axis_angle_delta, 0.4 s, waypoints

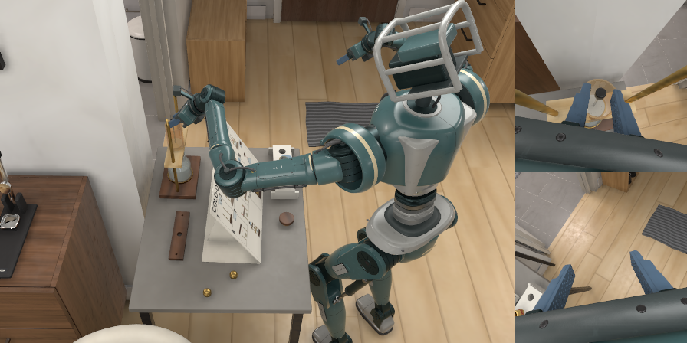R 533 -250 328, 64 5 -77, 9 -100 0, 76. L 631 431 294, 59 39 -70, 54 -84 -1, 28. Base. Camera -552 974 1450, 54 -41 -74, -59 -81 2

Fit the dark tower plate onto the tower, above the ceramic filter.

right position: 0.0 0.0 0.0
left position: -5.5 -1.8 4.6; rotation: 0.00 0.05 -1.00 7.1; gripper: 6.6
base: 0.0 0.0 0.0
